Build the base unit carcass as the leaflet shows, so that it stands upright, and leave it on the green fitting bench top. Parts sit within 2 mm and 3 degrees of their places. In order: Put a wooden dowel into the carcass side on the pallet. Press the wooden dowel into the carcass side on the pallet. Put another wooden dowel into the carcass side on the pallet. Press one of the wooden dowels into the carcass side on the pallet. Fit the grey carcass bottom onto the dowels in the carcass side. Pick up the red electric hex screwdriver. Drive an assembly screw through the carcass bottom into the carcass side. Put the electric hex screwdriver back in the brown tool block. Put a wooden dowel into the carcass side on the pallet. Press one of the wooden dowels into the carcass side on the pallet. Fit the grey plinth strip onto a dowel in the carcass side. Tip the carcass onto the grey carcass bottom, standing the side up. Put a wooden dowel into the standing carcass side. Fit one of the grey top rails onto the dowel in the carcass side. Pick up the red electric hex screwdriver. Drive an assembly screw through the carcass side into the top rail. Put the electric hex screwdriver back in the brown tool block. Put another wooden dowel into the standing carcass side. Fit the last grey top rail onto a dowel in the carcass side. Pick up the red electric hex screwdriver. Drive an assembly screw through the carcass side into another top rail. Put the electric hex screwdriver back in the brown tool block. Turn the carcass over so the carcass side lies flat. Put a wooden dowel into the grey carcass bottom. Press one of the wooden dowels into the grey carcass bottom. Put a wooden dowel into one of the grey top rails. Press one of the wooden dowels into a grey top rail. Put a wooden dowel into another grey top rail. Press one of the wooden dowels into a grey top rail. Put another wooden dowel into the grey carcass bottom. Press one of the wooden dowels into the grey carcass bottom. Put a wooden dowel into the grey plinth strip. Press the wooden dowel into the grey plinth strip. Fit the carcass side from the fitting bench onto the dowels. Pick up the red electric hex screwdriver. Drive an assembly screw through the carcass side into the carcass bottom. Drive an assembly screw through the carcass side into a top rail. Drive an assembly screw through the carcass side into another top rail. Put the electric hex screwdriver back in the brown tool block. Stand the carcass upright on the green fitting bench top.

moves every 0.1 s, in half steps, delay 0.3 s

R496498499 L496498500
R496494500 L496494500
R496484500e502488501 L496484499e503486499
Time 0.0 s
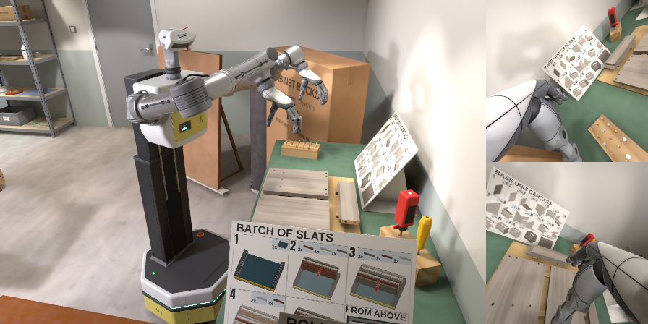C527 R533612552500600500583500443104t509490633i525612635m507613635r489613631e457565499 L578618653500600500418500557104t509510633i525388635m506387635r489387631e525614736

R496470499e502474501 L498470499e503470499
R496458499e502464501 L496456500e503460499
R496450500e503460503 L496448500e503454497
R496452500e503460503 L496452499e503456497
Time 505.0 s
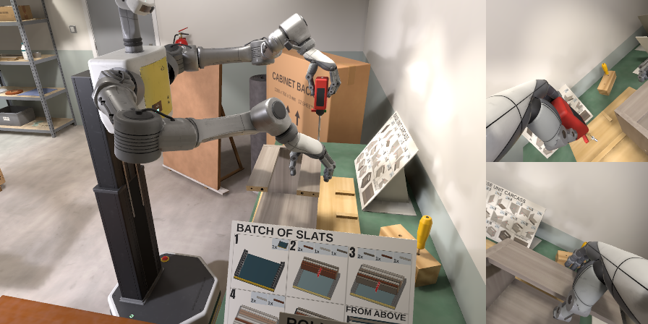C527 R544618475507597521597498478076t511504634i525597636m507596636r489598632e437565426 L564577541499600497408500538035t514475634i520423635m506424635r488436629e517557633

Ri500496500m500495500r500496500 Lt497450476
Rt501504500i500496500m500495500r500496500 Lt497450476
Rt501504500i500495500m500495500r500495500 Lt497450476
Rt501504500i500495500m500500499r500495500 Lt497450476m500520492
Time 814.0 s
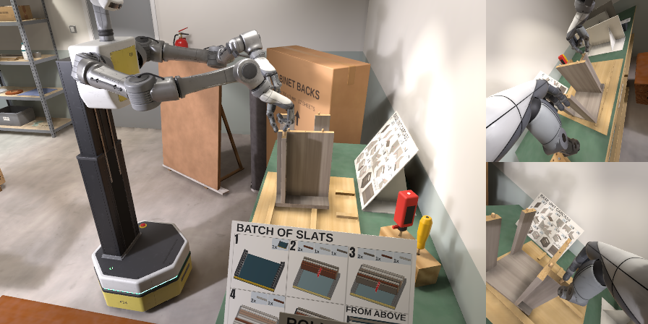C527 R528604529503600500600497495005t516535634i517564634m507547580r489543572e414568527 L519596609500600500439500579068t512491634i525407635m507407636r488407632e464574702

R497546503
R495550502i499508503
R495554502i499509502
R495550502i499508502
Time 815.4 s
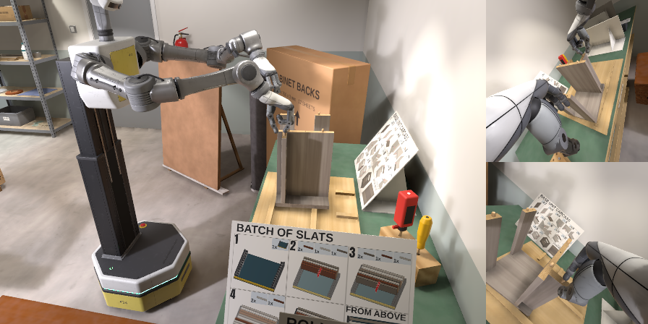C527 R528605529504600499600496495006t516535634i517565635m507547580r489543572e415569527 L519596609500600500439500579068t512491634i525407635m507407636r488407632e464574702

R495486502i499508501
R495480502i500502499
R494480504i501494498
Ri501493498
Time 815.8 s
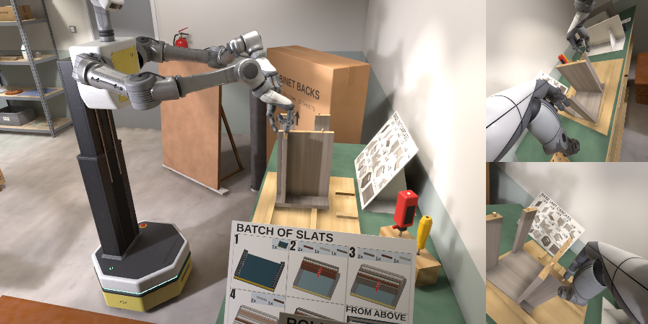C527 R529605529500600500600500495010t516535634i515574638m507547580r489543572e415566527 L520597608500600500439500579068t512491634i525407635m507407636r488407632e464574703

Ri501494499
hold
hold
hold
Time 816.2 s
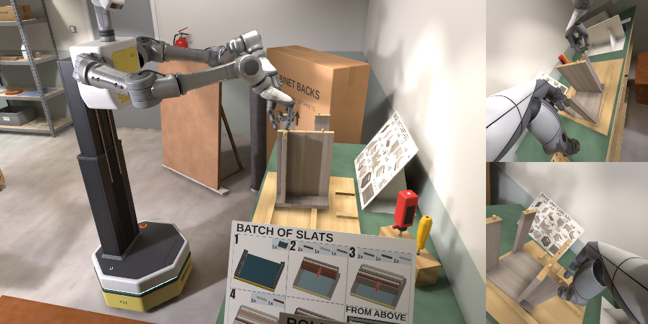C527 R528602529500600500600500495007t516535634i516569636m507547580r489543572e415565527 L520596608500600500439500579068t512491634i525407635m507407636r488407632e464574703

R499502502500504500500t499496500i499504500
R503506499500506500500t499493500i499507500
R505510498498508499500t499492500i500508500
R507510498498512499500i500506500
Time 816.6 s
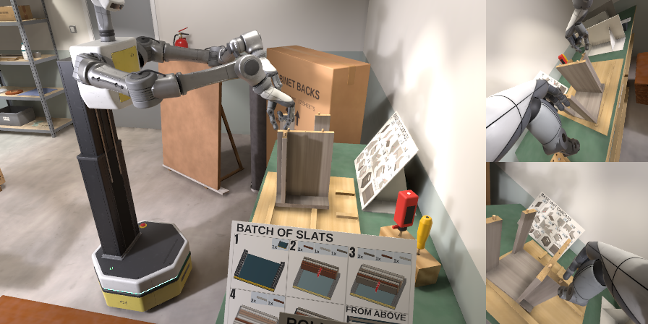C527 R528602529499600500600501495006t516534634i517567636m507547580r489543572e415565527 L520596608500600500439500579068t512491634i525407635m507407636r488407632e464574703

R507510498500510500500
R507510498500508500500
R502508501
R497508503
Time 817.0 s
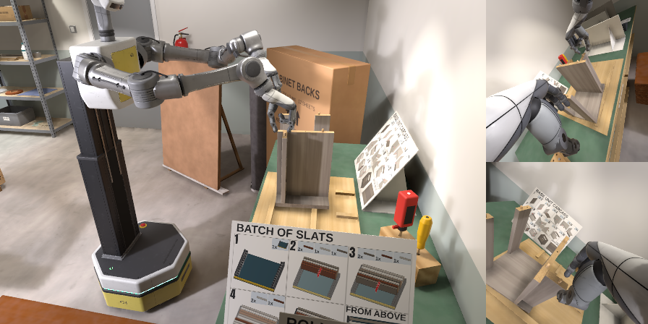C527 R530605528499600500599501488018t515527634i517575636m507547580r489543572e417566529 L520596608500600500439500579068t512491634i525407635m507407636r488407632e464574703

R494514504
R497520503
R497522503
R497518503
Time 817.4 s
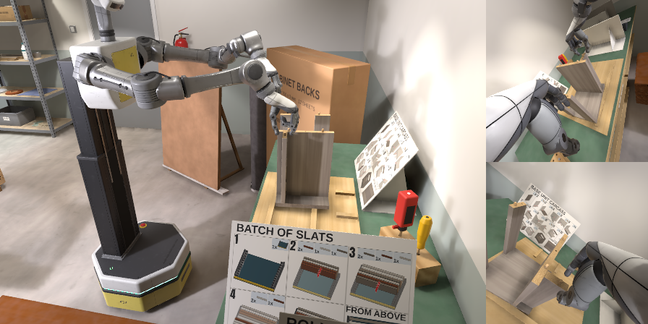C527 R531607527499600500599501485019t515526634i517575636m507547580r489543572e417567530 L520596608500600500439500579068t512491634i525407635m507407636r488407632e464574703

R497510503
R496504505
R496500505
hold
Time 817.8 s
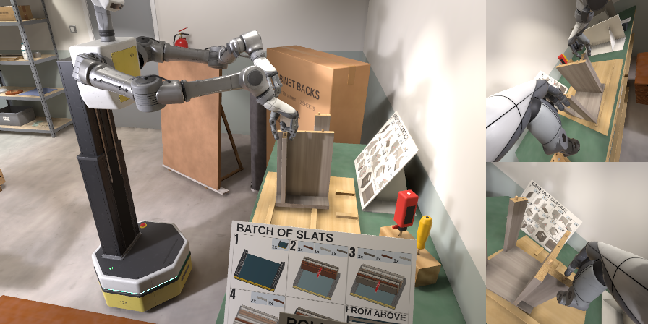C527 R531612527499600500599501485019t515526634i517576636m507547580r489543572e417570530 L520596608500600500439500579068t512491634i525407635m507407636r488407632e464574703

hold
Rt500502500i499497500
Rt501505500i500494500
Ri500494499
Rt501504500i501493499
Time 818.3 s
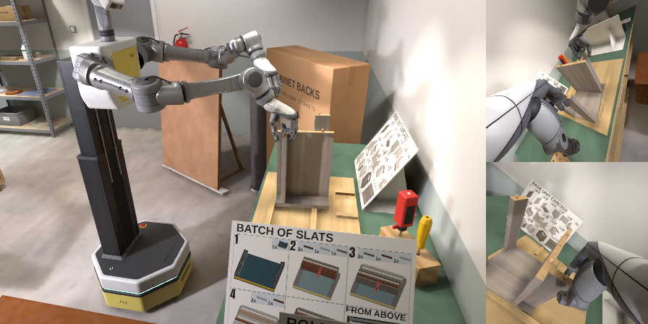C527 R531612527499600500599501485019t515526634i516575636m507547580r489543572e417570530 L520596608500600500439500579068t512491634i525407635m507407636r488407632e464574703

Rt500503500i500494500
Rt501503500i500496500
Rt501503500i500501500
Rt501504500i500502500
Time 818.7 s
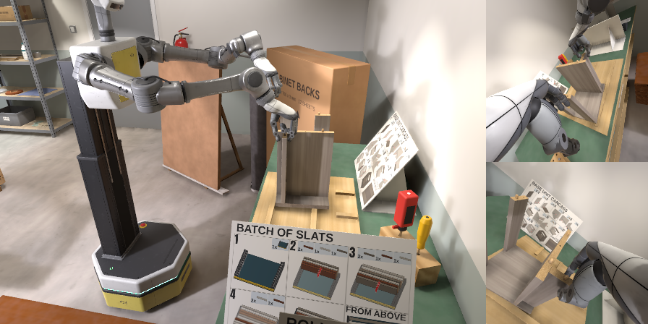C527 R531612527499600500599501485010t515532634i517568635m507547580r489543572e417570530 L520596608500600500439500579068t512491634i525407635m507407636r488407632e464574703

Rt501504500
Rt501504500
Rt501504500
hold
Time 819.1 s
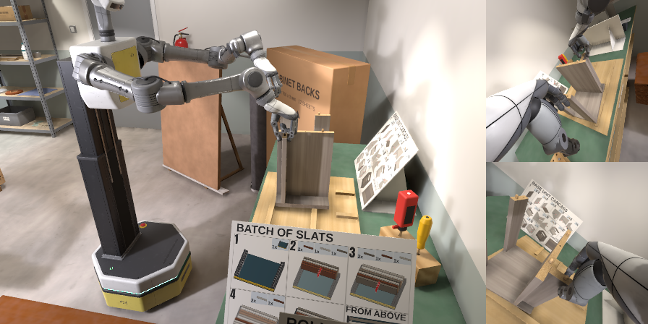C527 R531612527499600500599501485006t516536634i517568636m507547580r489543572e417570530 L520596608500600500439500579068t512491634i525407635m507407636r488407632e464574703

Rt500502499i500496499
Rt500508497i501489497m500500497r500500497
Rt501514495i502483495
Rt502516494i503484494m500500496r500500497
Rt501516495m500500497r500500497
Rt501516495m500500497r500500497
Rt501516494i502485495m500500497r500500497
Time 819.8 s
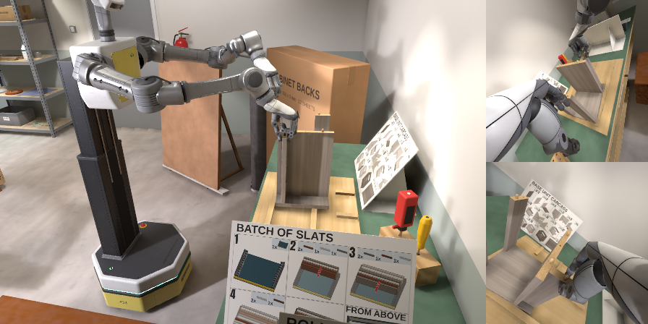C527 R531613527499600500599501485002t517539634i517566635m507547577r489544569e417570530 L520596608500600500439500579068t512491634i525407635m507407636r488407632e464574703

Rt501516494m500500497r500500497
Rt501516494m500500497r500501497
Rt501515495m500500497r500501497
R489496506501504498500t501515495m500500497r500501497
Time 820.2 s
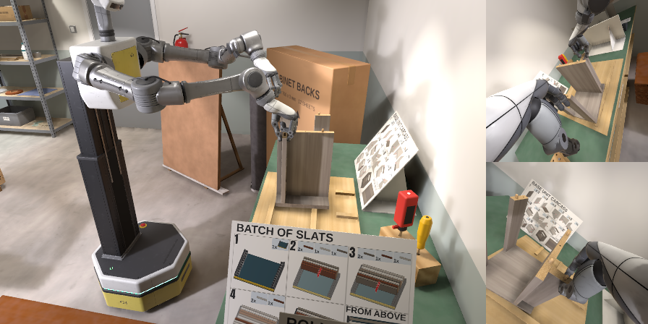C527 R531613527499600500599501485001t517539634i517566635m507548574r490544565e417570530 L520596608500600500439500579068t512491634i525407635m507407636r488407632e464574703

R480496507501506498500t501515495m500500497
R476496508500506500500t501515495i503483495m500501497r500501498
R476494508t501515495r499502499
R477494508500504500500t501514495i503483494
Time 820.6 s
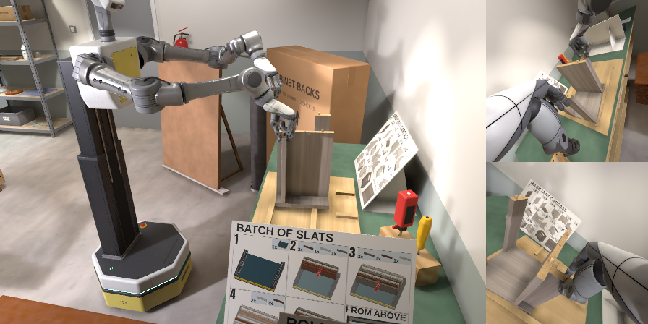C527 R530613528500600500599500483001t517540634i517567635m507548570r489545561e415571528 L520596608500600500439500579068t512491634i525407635m507407636r488407632e464574703

R480496507500506500500t501514495
R485496505t501514495
Rt501514495
Rt501514495
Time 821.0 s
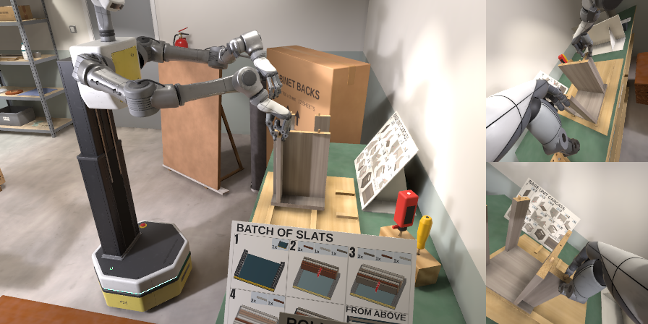C527 R526613529500600500598500479002t517540634i517567635m507549568r489547560e412572524 L520596608500600500439500579068t512491634i525407635m507407636r488407632e464574703

Rt501514495
Rt501511496i502487496
Rt500504499i500496499
Rt500499500i500501500
hold
R497496503t500499500
Rt500499500i500500499
Rt500497500i500502500
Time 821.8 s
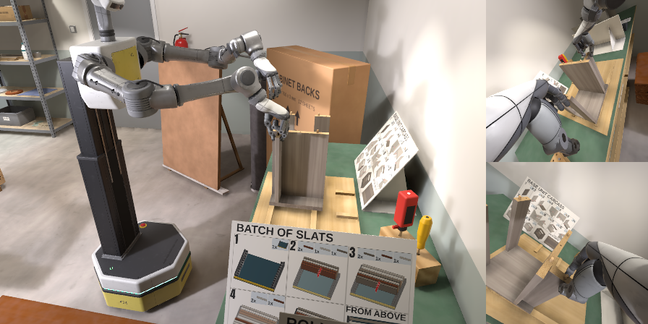C527 R525612529500600500598500479004t517539634i517570636m507549568r489547560e411572524 L520596608500600500439500579068t512491634i525407635m507407636r488407632e464574703

Rt499491500i500506499m500499503r500499503
Rt498491500i499507500m500499506r501497506
Rt499493500i500504500m500500506r501497507
Rt499496500i499500500m500500507r500498507
Ri500497500m500500506r500500505
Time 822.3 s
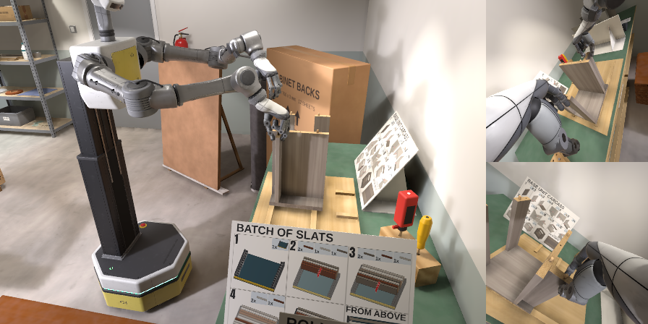C527 R525612529500600500598500479011t516533634i517573635m507548569r489546562e411572524 L520596608500600500439500579068t512491634i525407635m507407636r488407632e464574703

Rm500500502
Rm499500502
Rm499500502r500500501
R497492503
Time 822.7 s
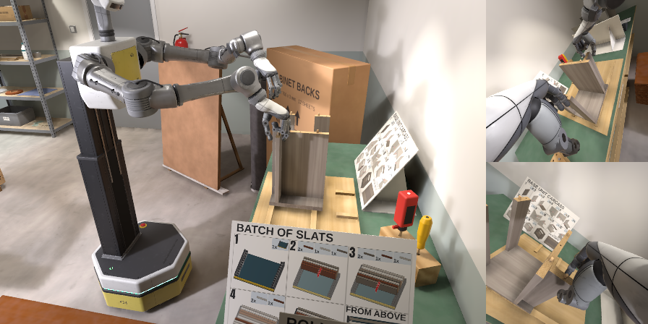C527 R525612529500600500598500479017t515528634i516575635m507547578r489544570e411572524 L520596608500600500439500579068t512491634i525407635m507407636r488407632e464574703

R497472503m500500502
R497450503
R497434503e513464510
R497428503e517456511
R497438503
